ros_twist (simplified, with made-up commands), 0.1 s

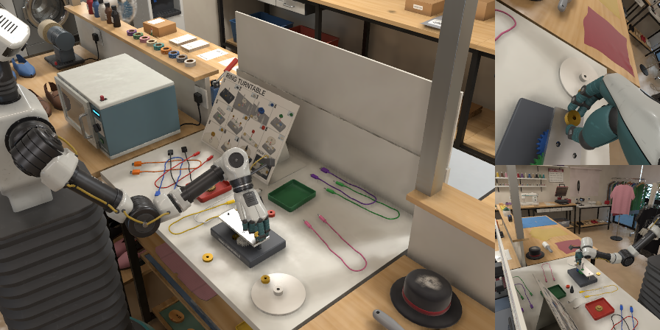R 502 -417 950, 0 0 -100, -10 -100 0, 18, tips 14 28 124, 24 61 126, 6 61 125, -10 42 56, -22 41 51. Camera -83 -1423 1955, 41 73 -55, 86 -51 -5

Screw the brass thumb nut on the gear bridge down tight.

twist: {linear: {x: 0.005, y: 0.007, z: 0.000}, angular: {x: 0.05, y: -0.03, z: 0.27}}
gripper: {position: 0.022}
thumb: {thumb_x: 0.003, thumb_y: -0.021, thumb_z: -0.001}
index: {index_x: -0.006, index_y: 0.023, index_z: -0.001}
middle: {middle_x: 0.000, middle_y: 0.030, middle_z: 0.001}
ring: {ring_x: 0.000, ring_y: 0.000, ring_z: 0.000}
little: {little_x: 0.000, little_y: 0.000, little_z: 0.000}
